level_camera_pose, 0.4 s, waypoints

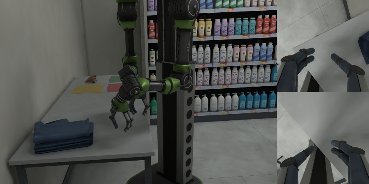R -18 525 1302, -1 100 0, -89 -1 46, 43, tips 0 -30 145, 12 30 147, -12 29 146. L -107 525 1116, 0 100 0, -88 -1 47, 42, tips 0 29 146, 12 -30 146, -12 -30 147. Base. Camera 1452, -1 30 95, 100 4 0
R496631576499600500411499546043t500500500i500500500m500500500 L473631529500600500412499547042t500500500i500500500m500500500 B500500500

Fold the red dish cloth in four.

R498632575500600500411500546043 L474632529500600500411500546043t500501500
